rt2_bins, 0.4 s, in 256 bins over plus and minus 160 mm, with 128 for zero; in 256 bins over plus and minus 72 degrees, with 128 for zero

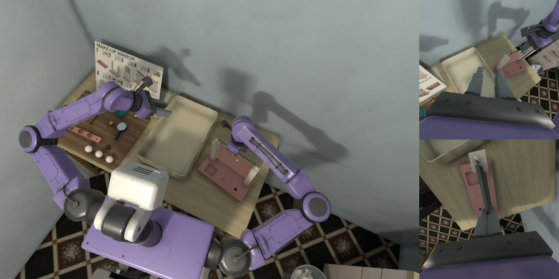R 464 -168 1029, 0 0 -100, 94 -34 0, 5. L 467 130 1208, 45 -54 -71, -76 -64 0, 29. Base. Camera 45 -143 1935, 44 10 -89, 30 -95 4

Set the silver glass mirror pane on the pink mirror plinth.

0 128 128 111 128 128 128 254 128 128 128 128 128 128 178 128 128 128
